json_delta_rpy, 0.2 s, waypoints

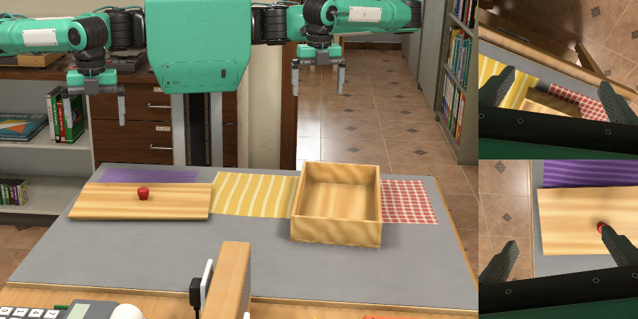R 628 -291 207, 0 0 -100, 0 100 0, 110. L 481 285 218, 0 0 -100, 0 100 0, 110. Base. Camera 2179 -157 711, -92 12 -37, 14 99 0

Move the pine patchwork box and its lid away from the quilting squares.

{"right": {"position": {"x": 1.9, "y": 1.2, "z": -1.0}, "rotation": {"roll": -0.2, "pitch": 0.1, "yaw": 0.0}}, "left": {"position": {"x": 1.9, "y": 1.1, "z": -1.6}, "rotation": {"roll": -0.1, "pitch": 0.1, "yaw": 0.0}}, "base": {"forward": 16.8, "left": 23.8, "turn_left": -1.5}}
